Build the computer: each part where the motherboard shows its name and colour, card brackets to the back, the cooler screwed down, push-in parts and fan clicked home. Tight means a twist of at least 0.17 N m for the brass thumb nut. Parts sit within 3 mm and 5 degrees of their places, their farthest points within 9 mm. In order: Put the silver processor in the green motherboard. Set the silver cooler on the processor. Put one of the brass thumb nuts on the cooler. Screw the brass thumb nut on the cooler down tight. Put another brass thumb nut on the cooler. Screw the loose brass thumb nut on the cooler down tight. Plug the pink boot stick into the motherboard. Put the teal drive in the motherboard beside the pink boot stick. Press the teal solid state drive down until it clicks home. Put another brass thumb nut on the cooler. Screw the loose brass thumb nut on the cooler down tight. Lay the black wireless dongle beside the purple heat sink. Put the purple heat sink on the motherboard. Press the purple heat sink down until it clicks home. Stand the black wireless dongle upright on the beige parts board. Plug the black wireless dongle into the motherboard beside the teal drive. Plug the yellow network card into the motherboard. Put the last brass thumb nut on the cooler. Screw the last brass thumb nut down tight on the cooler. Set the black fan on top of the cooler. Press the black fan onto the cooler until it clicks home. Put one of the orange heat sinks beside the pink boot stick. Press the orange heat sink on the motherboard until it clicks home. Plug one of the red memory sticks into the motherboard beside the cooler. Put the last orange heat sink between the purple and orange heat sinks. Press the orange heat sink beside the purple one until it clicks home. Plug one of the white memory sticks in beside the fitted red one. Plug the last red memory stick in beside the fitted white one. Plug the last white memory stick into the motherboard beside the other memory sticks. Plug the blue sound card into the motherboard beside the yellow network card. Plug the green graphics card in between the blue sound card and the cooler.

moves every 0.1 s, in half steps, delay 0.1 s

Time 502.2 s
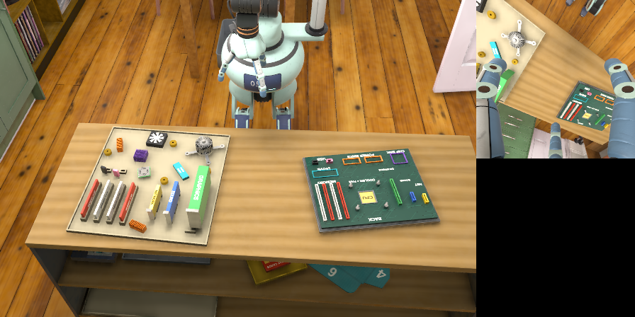C547 R497718533500600499600500497142t500418647i571541647m429541647e508635617

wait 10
R501492498
R499476497e500478500
R499462497498500499500e500456500
R500462496e500448500
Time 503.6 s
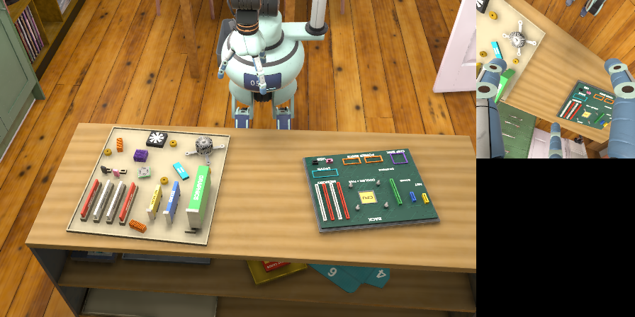C547 R497714533500600498600500497142t500418647i571541647m429541647e508634617

R501486498502500501500e500466496
R500502504
R501504509502500501500
hold
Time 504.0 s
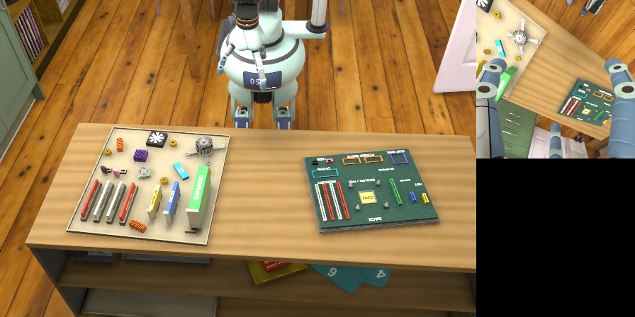C547 R497711532500600499600500497142t500418647i571541647m429541647e508626617

hold
hold
B503500499
B513499496
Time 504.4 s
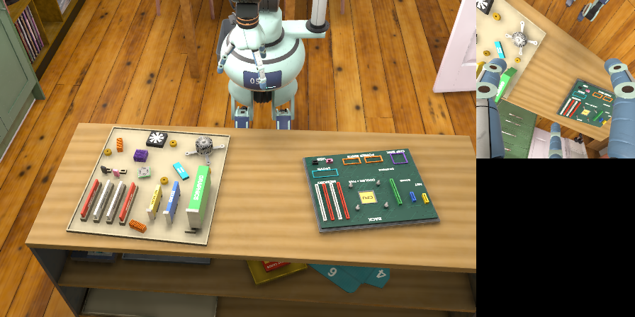C547 R497711533499600499600500497142t500418647i571541647m429541647e508626617

B528497492
B540496489
B546495487
B540496489
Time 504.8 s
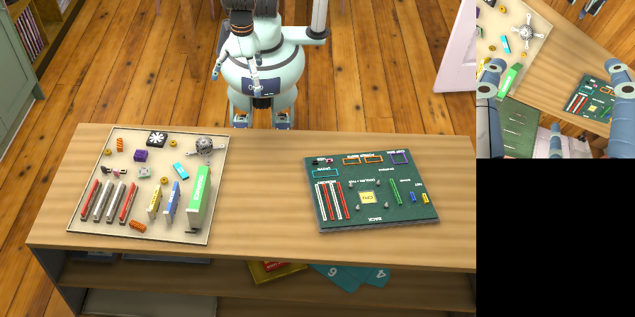C547 R493710521499600499600500494142t500418647i571541647m429541647e506626607

B526497492
hold
hold
hold
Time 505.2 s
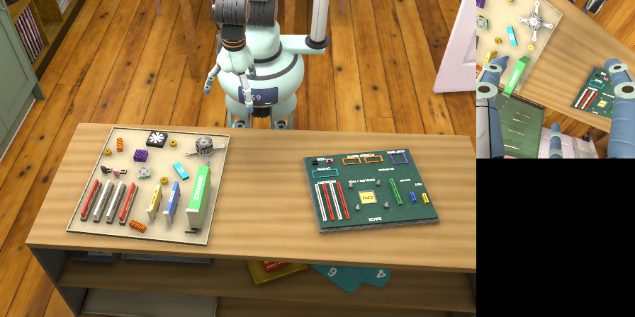C547 R489711511500600500600500492142t500418647i571541647m429541647e503626594

hold
hold
hold
hold
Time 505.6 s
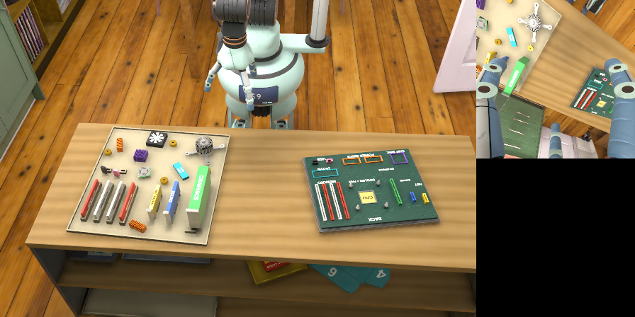C547 R489711512499600499600500492142t500418647i571541647m429541647e504626596

R499490502t500503500i497498500m503498500
R496482499t500512500i490494500m510494500
R486486497i490494500m510494500
R473498498t500510500i491495500m509495500
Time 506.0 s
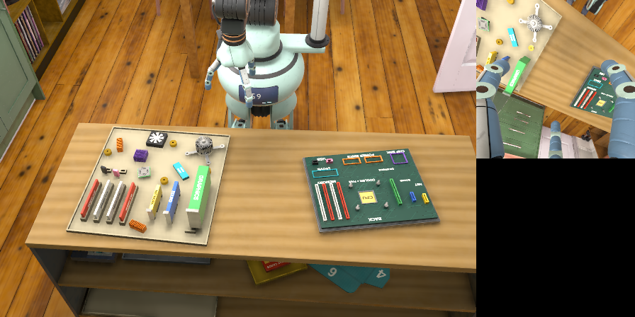C547 R488708512499600499600500492133t500425647i564537647m436537647e503626596

R456518498500498500500t500507499i491495499m509495499
R440538494500494500500t500506500i491495500m509495500
R428554491500492500500t500505500i490495500m510495500
R421564493500492500500t500506500i490494500m510494500
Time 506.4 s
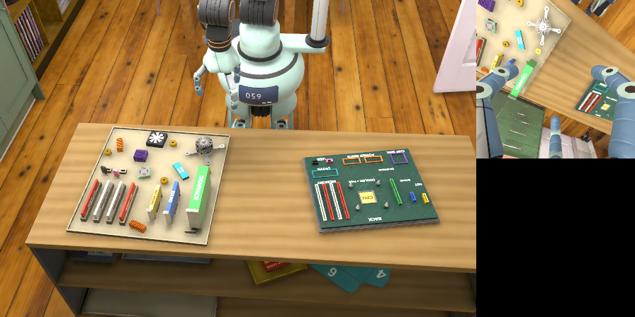C547 R478714511500600499600500495110t500435647i554531647m446531647e501627593

R420570494500492500500t500507500i490494500m510494500
R419574492499492502500t500508500i490494500m510494500
R419574492497492501500t500508500i490494497m510494497
R419572492497492501500t500508500i490494494m510494494
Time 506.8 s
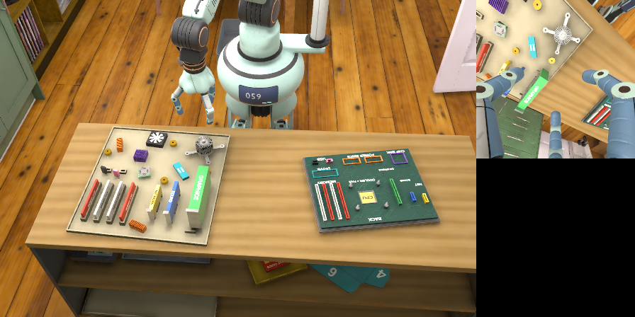C547 R460729509500600500600500501087t500443647i542524647m458524647e493632584

R419570492499492502500t500508500i490494491m510494491
R419572492499492502500t500508500i495497494m505497494
R421572493500492500500t500512494i497499495m503499495
R421574493500492500500t500512491
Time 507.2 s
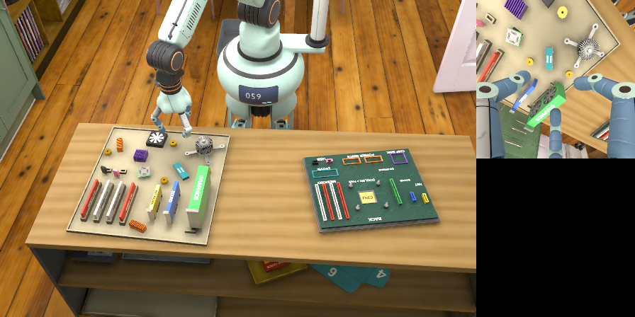C547 R442745508501600499600500508063t500453647i531518638m469518638e483639575

R419574492499492502500t500509497i494497497m506497497
R421574493497490501500t500514499i483490492m517490492
R425572494497492501500t500500499i501500500m499500500
R428574493499492502500t500503497i498499500m502499500
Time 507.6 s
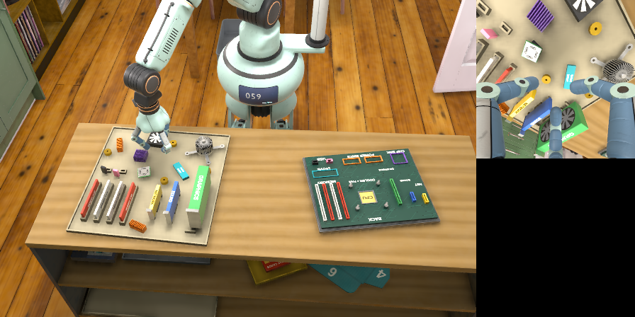C547 R425761506501600499599499514039t500468642i522513633m478513633e471651567

R442570494499494502500t500495496i510506504m490506504
R459562495499496502500
R477544497
R490526498
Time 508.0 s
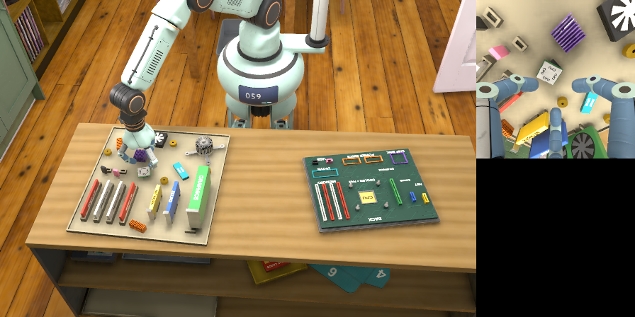C547 R413776505501600499598500518053t500465637i529517637m471517637e461664561

R498512499
hold
hold
hold
R499510502500498500500
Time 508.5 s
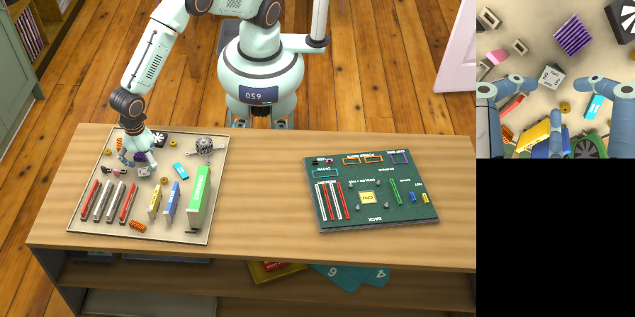C547 R413778505500600499598500518055t500464637i531518637m469518637e459666560

R497522501
R497534501
R497540501
R498536499
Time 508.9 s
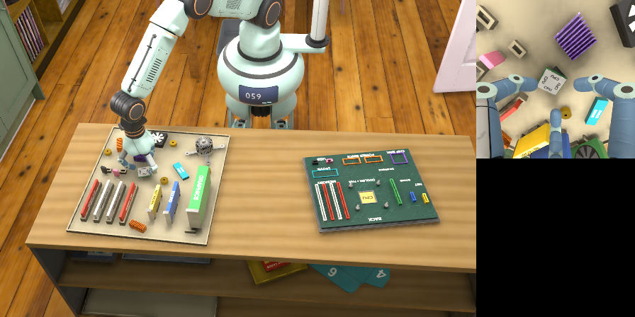C547 R412782505500600499598500519055t500464637i531518637m469518637e458669559

R500526500
R500514500
hold
hold
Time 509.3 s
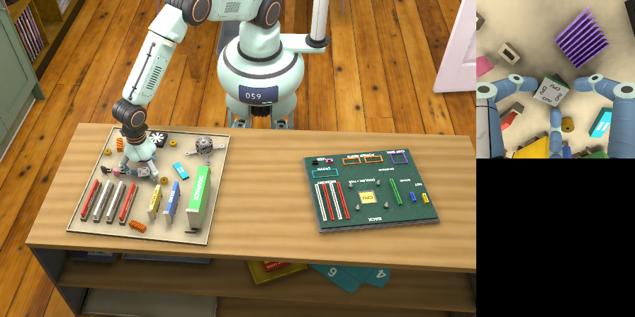C547 R412788505500600499598500519055t500464637i531518637m469518637e457672558

hold
Rt500506496i496497496m504497496
hold
Rt500505496i496497496m504497496
Rt500501498i496498498m504498498
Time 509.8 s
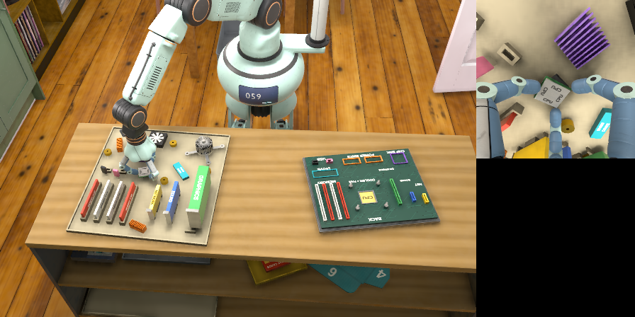C547 R412788505500600499598500519046t500470634i528516633m472516633e457672558

Ri495497499m505497499
Ri496498500m504498500
Rt500497502i500500501m501500500
Rt500501501i496498498m504498498
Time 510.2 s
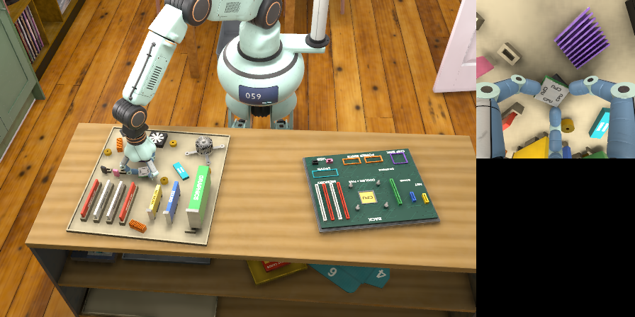C547 R412788505500600499598500519043t500469633i525514633m475514633e457672558

Rt500504500i492496496m508496496
Rt500507498i489494494m510494495
Rt500507497
hold
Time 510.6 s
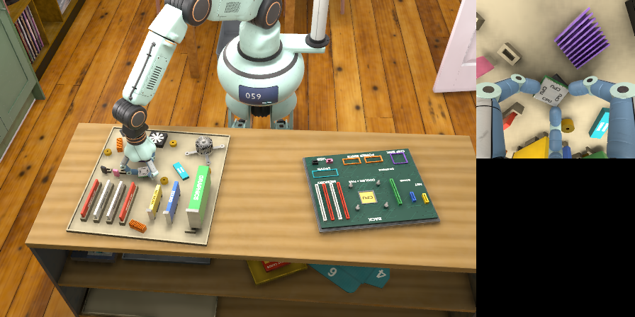C547 R412788506500600499598500519041t500468634i524514633m477513632e457672558

R500494500i490494495m509496496
R500484500
R503466499
R503444499
R514426497
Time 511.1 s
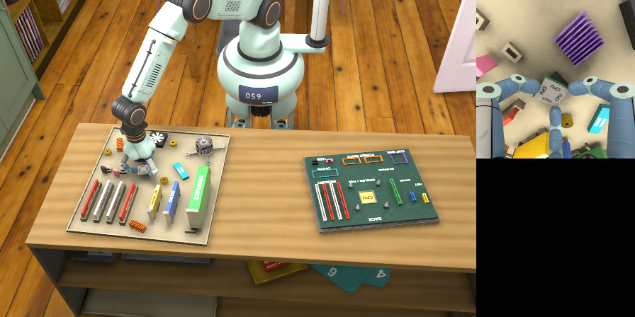C547 R412785505500600499598500519041t500469634i524514633m477513632e458670559

R532416495
R555422492
R576442487501502498500
R595464484
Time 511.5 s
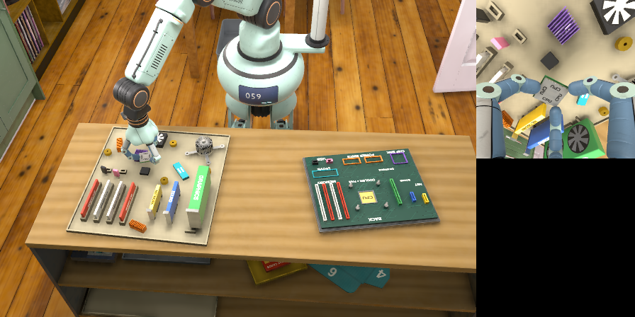C547 R419768504500600499598501519041t500469634i524514633m477513632e465659563

R606482482500502500500
R611492481
R609496481501502498500
R609498481501502498500
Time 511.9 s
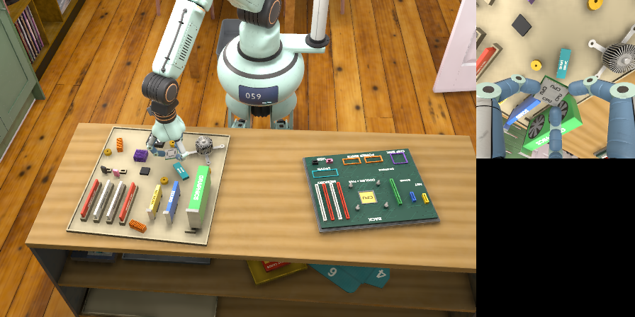C547 R441763500500600499598501518041t500469634i524514633m477513632e477651563

R607500480500502500500
R608500482
R608498482501502498500
R609496481
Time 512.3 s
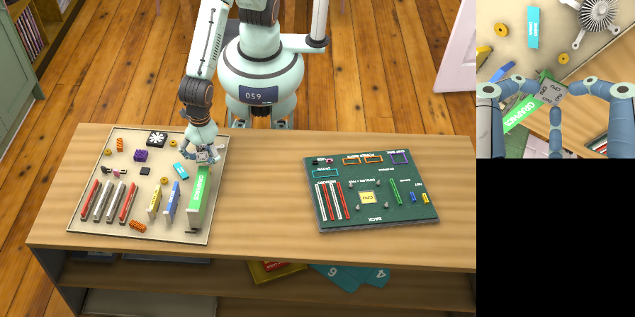C547 R465763496499600499599501516041t500469634i524514633m477513632e488648562

R609498481500502500500
R609498481500502500500
R611498481
R611500481501502498500
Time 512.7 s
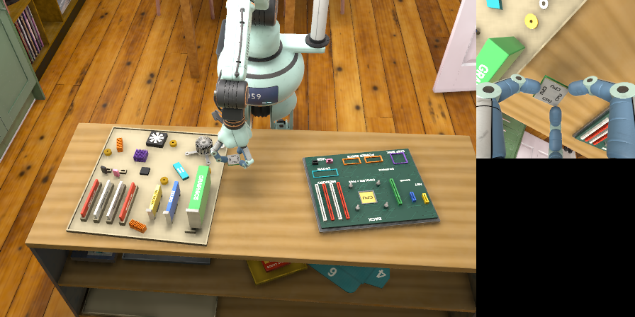C547 R489762491499600499599501515041t500469634i524514633m477513632e499647560

R609500481
R609498481
R611498481498502499500
R611498479
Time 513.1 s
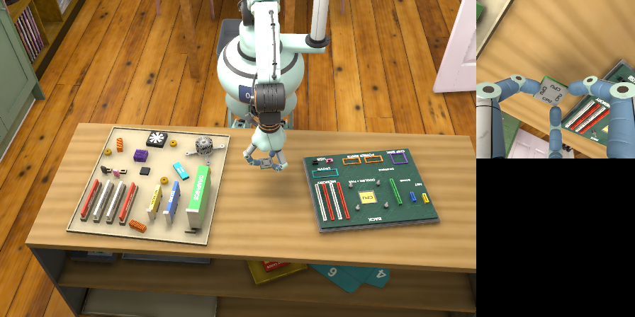C547 R513762487500600500599500514041t500469634i524514633m477513632e510649558

R609498481501502498500t500508496i491493494m508496496
R609498481501502498500
R609500481500502500500
R609498481
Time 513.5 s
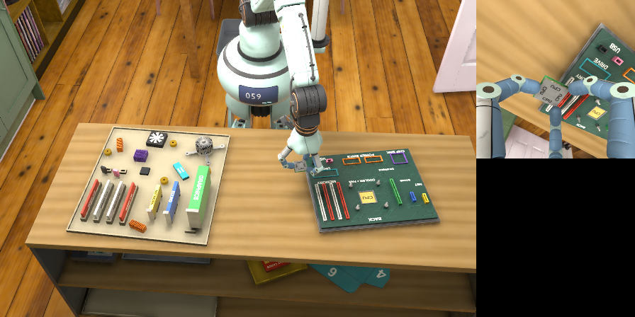C547 R538761483500600499599500512041t500469634i524514633m477513632e521653555

R609498481499502497500
R611502481499502497500
R609506481500502500500
R604516481500502500500
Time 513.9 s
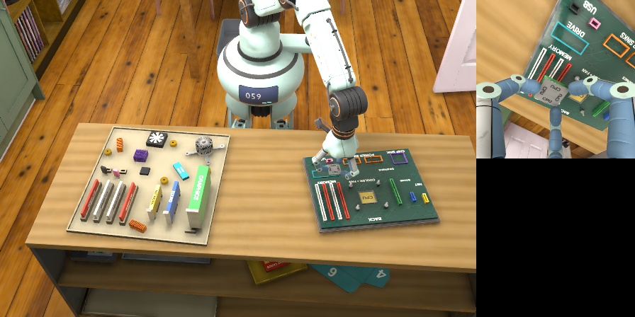C547 R561761478500600499599500510041t500469634i524514633m477513632e533661552

R593532483
R574548486
R547560491
R526556495498502499500
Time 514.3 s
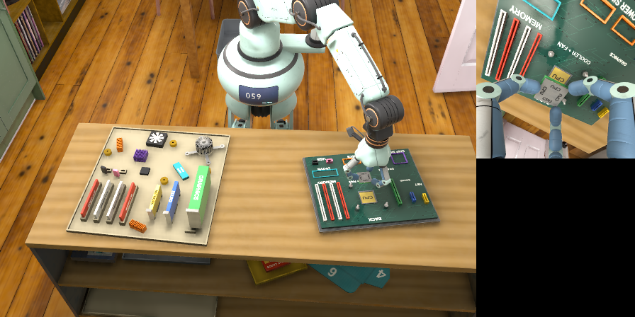C547 R582768475499600500600501509041t500469634i524514633m477513632e544675547

R510540497
R502522501
R500510500
hold
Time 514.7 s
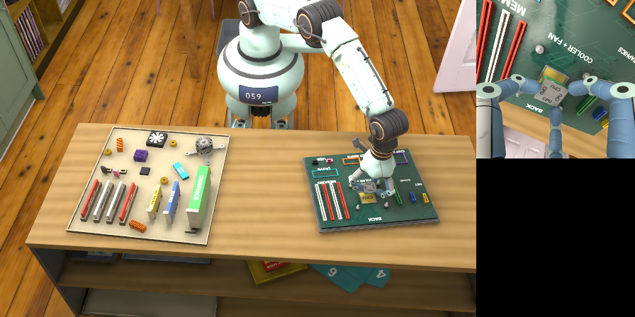C547 R585777474500600499600501509041t500469634i524514633m477513632e547682545

hold
hold
R500506500
R501514498
R501524498499498497500
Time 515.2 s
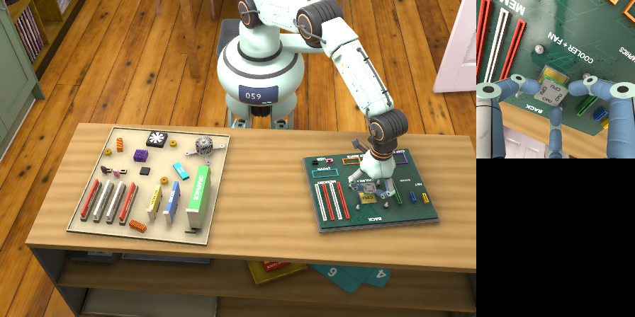C547 R585778474500600499600500509041t500469634i524514633m477513632e547682545

R500528496
R499526497m507496497
R501522498
R500516500
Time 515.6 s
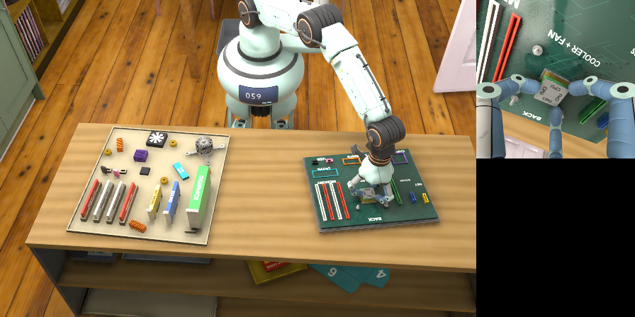C547 R585783473501600499600499509041t500469634i524514633m477513632e547685544

R500510500
R500504500
hold
hold
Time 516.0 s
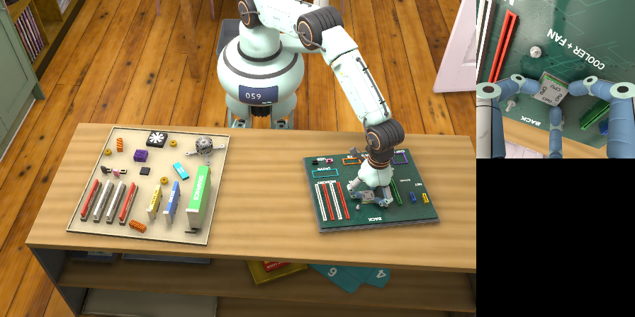C547 R585785473501600498600499509041t500469634i524514633m477513632e548686544

Rt500506497i494494496m505497498
Rt500502499i498498499m502499499
Rt500499501i501501500m499501500
Rt500498502i502502500m497502500
Rt500498501m497502500
Rt500500499i502501500
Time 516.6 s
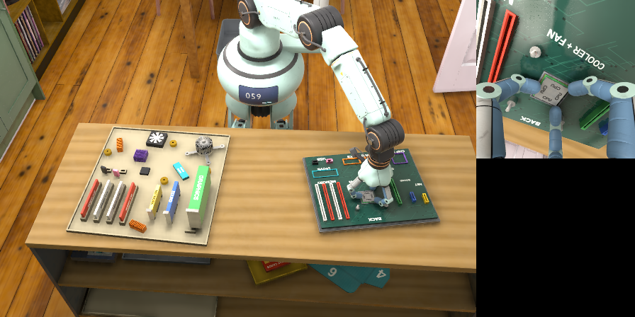C547 R585785473501600498600499509042t500468635i524514632m477513632e548686544

Rt500501499
Ri501500500
Rm499502501
R500498500
R500494500
R500488500
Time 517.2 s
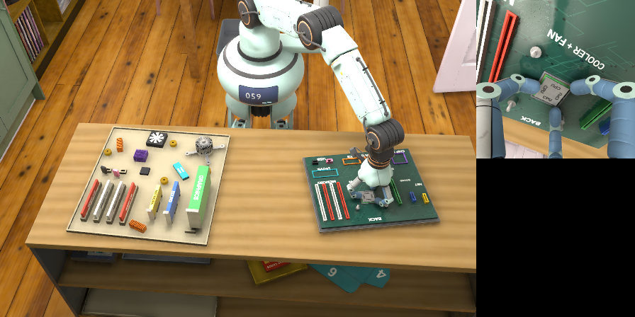C547 R585785473501600498600499509045t500468634i527515633m474514632e547686544

R502484501m499502500
R502472501i502501501m497502501
R500462500t500499500
R498466499
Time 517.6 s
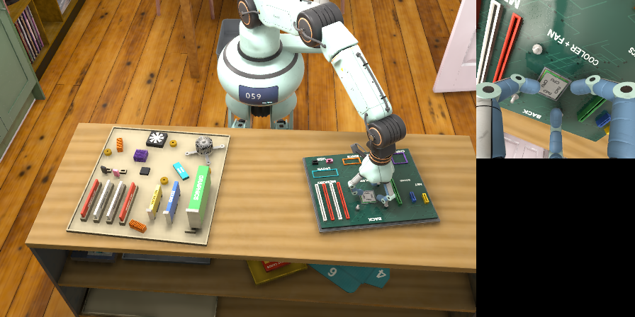C547 R585780473501600498600499509047t500468634i527515633m473516633e547684545

R500478500m499500501
hold
hold
hold
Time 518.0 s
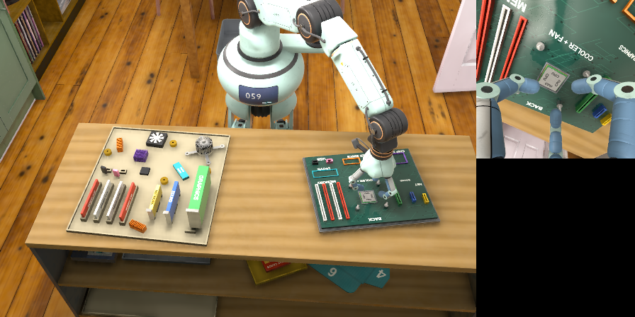C547 R585776473501600498600499509049t500467634i528516633m471517634e547681545

R500492500
R500484500
R500482500
R500484500
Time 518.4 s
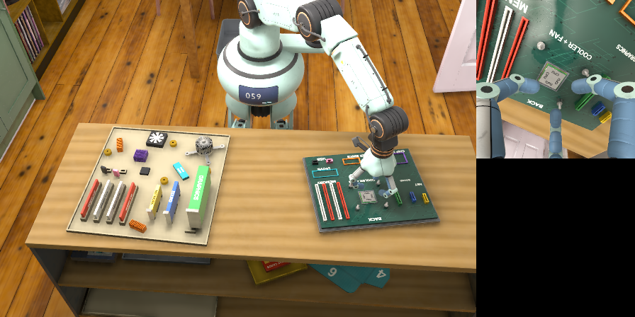C547 R585774473501600498600499509049t500467634i528516633m471517634e547680546

hold
hold
hold
Rt500498501i502502502m498501501
Rt500487509i511507510m489506509
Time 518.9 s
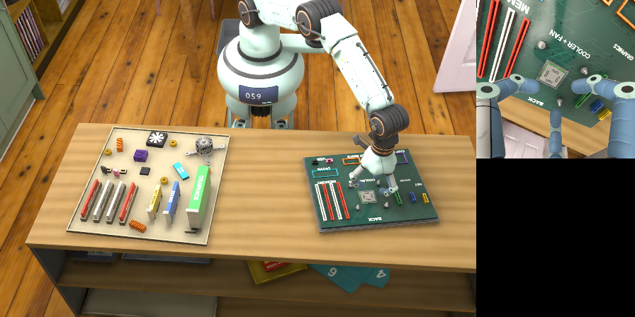C547 R585772473501600498600499509049t500467634i528516634m471517634e546679546

Rt500470514i526516514m474515514
Rt500458511i537521511m464521511
Ri532518504m468518504
Rt500478499
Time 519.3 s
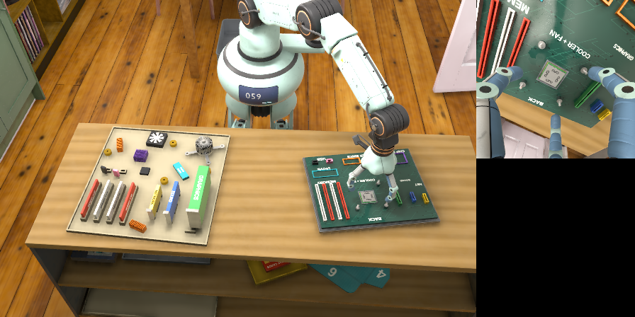C547 R585772473501600498600499509118t500433649i558534648m442533648e546679546

hold
hold
Rm499501500
hold
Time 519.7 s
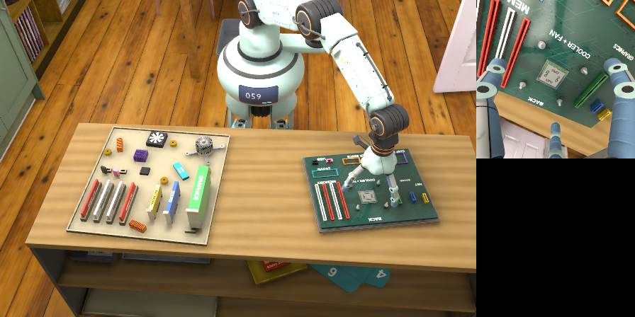C547 R585772473501600498600499509142t500418647i571541647m429540647e546679546

R500494500t500512500i490494500m511494500
R497484501m511494500
R487474506t500511499i491495499
R467470513t500507499i492495499m508495499
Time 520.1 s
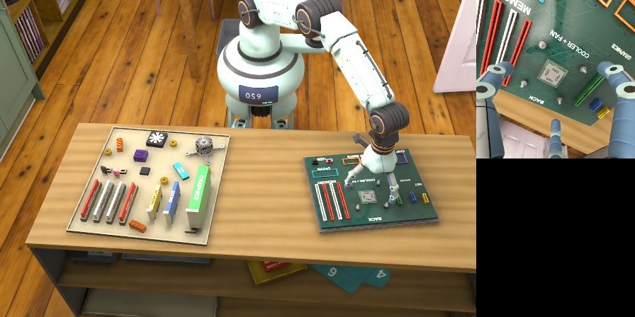C547 R585770473501600498600499509126t500429647i561535647m439535647e546679546

R443474525500498500500t500506500i491495500m510494500
R418480534t500505500i490494500m510494500
R404488542500496500500t500506500i489494500m510494500
R399494544t500507500i490494500m510494500
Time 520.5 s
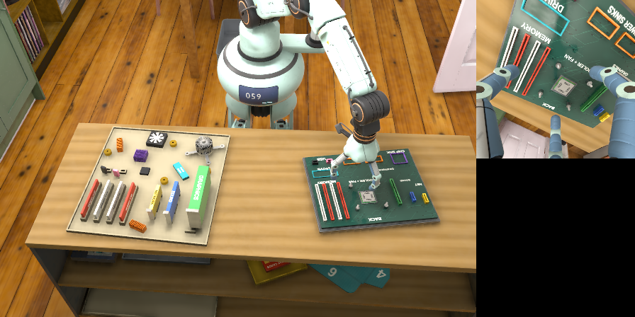C547 R571765479501600498599499511106t500436647i552530647m449530647e539666551

R396498545502496501500t500507500i490494500m510494500
R396500545502496501500t500508500i490495500m510494500
R397500543502496501500t500508500i496498500m504498500
R394500544502496501500t500509500i496498500m504498500
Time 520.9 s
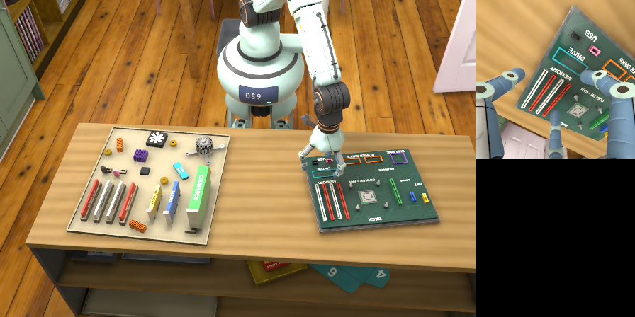C547 R548765489502600498599499514082t500445647i540523647m460523647e527653557

R397500543502496501500t500509500
R394500544501496503500t500503500i494496499m506496499
R394500546501496503500t500518496i475485492m525485492
R395500547502496501500t500506499i493496499m507496499
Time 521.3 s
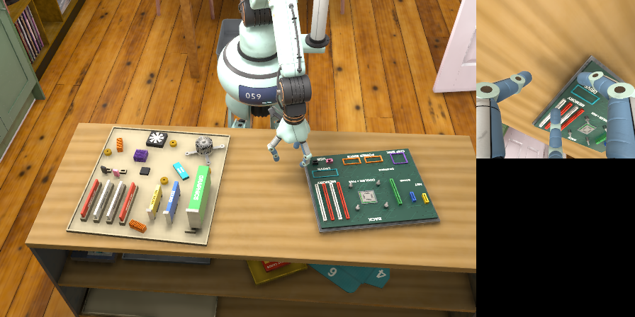C547 R525765499501600498599499517070t500453647i536521646m464521646e516645563

R397500543500496500500t500501500i505503501m495503501
R397500543t500494502
R396500545501496503500
R397500543501496503500
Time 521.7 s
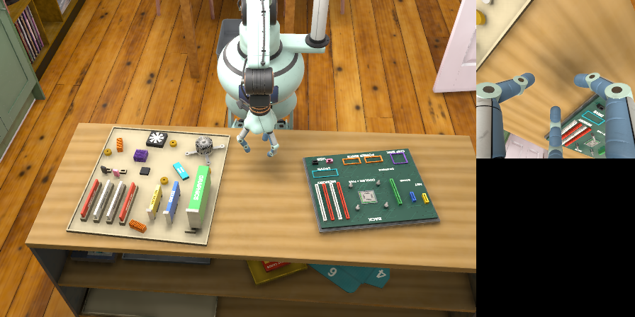C547 R502765509502600498598499520065t500458646i535520646m465520646e506640569

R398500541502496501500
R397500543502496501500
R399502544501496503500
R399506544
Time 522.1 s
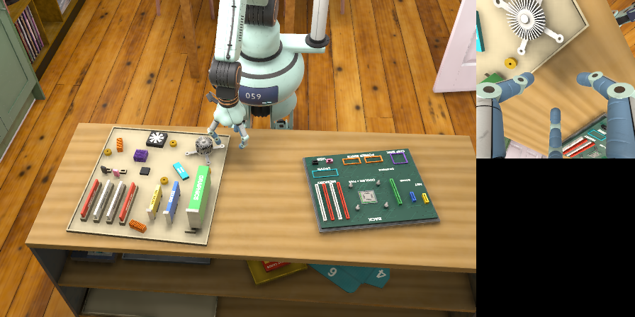C547 R480765519501600499597499523069t500457647i537521646m463521646e496637573

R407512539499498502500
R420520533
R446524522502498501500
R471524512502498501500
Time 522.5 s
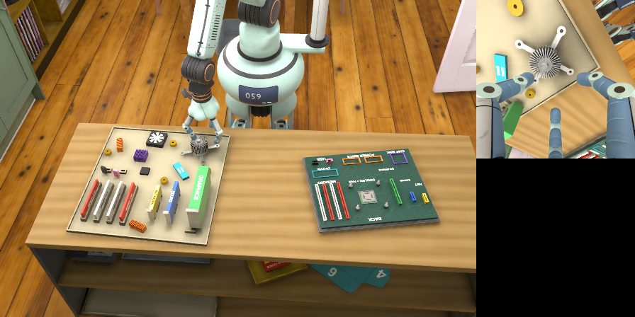C547 R461769527501600499597499524069t500457647i537521646m463521646e487638576

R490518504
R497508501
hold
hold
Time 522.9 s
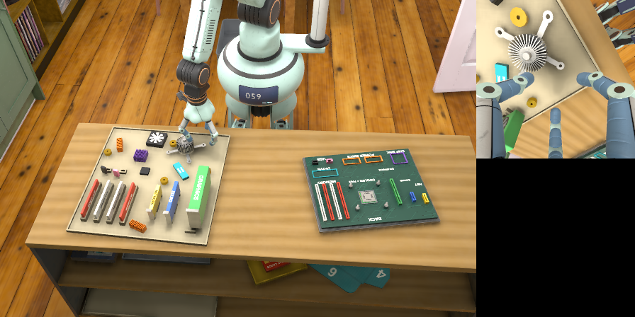C547 R458772528501600499597499525069t500457647i537521646m463521646e484640574

R498492499
R494486500
R475486503
R455492504499500502500
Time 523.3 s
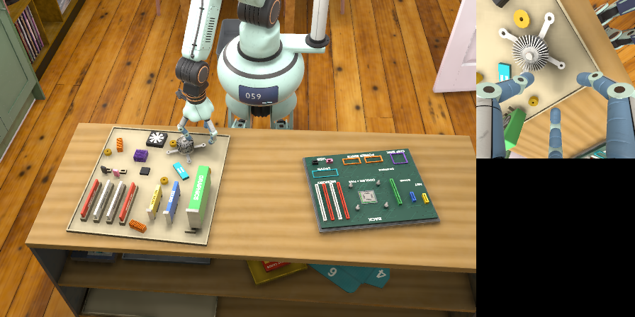C547 R457770528501600499597500525069t500457647i537521646m463521646e484639575

R442502505
R438510504
R458516503
R476516501501500503500
